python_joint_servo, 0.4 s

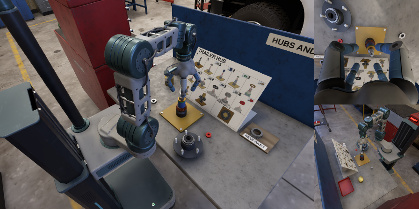R joints 71 -90 -1 107 1 73 -33, 414 -58 219, 0 -1 -100, 64 77 0, 69, tips 0 -43 157, 45 0 158, 0 45 158, -45 0 158. Torso joints 554. Base. Camera -17 -520 742, 37 61 -70, 81 -58 -8
arm.servo_j([1.244, -1.573, -0.014, 1.876, 0.019, 1.282, -0.573])
arm.gripper.move(0.069)
arm.move_thumb(0.000, -0.043, 0.157)
arm.move_index(0.045, 0.000, 0.158)
arm.move_middle(0.000, 0.045, 0.158)
arm.move_ring(-0.045, 0.000, 0.158)
torso.move(0.554)
base.move(0.000, 0.000, 0.000)

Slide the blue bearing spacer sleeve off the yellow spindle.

arm.servo_j([1.209, -1.578, 0.076, 1.936, 0.006, 1.126, -0.520])
arm.gripper.move(0.065)
arm.move_thumb(0.000, -0.042, 0.157)
arm.move_index(0.042, 0.000, 0.158)
arm.move_middle(0.000, 0.042, 0.158)
arm.move_ring(-0.043, 0.000, 0.158)
